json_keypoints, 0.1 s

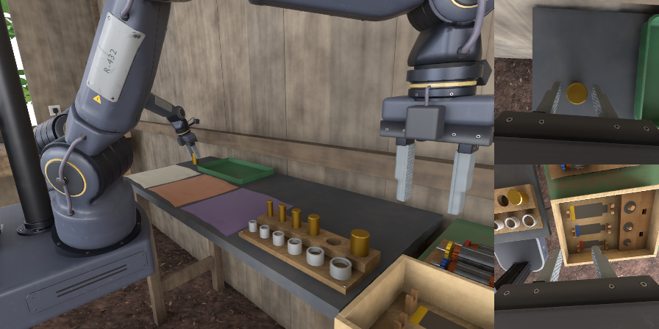R 359 -622 215, 0 0 -100, 0 -100 0, 47. L 627 524 46, 34 0 -94, 0 -100 0, 49. Base. Camera -17 -752 359, 58 77 -26, 79 -62 -6
{"right": {"points": [359.7, -622.0, 334.9, 359.5, -588.4, 214.9, 359.4, -655.8, 215.0]}, "left": {"points": [586.4, 524.0, 158.8, 627.2, 489.7, 45.9, 627.3, 558.9, 46.1]}, "base": [0.0, 0.0, 0.000]}

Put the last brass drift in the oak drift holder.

{"right": {"points": [359.8, -621.9, 335.0, 359.5, -588.3, 215.0, 359.4, -655.7, 215.0]}, "left": {"points": [586.2, 524.1, 158.6, 627.1, 493.4, 45.7, 627.2, 555.5, 45.9]}}
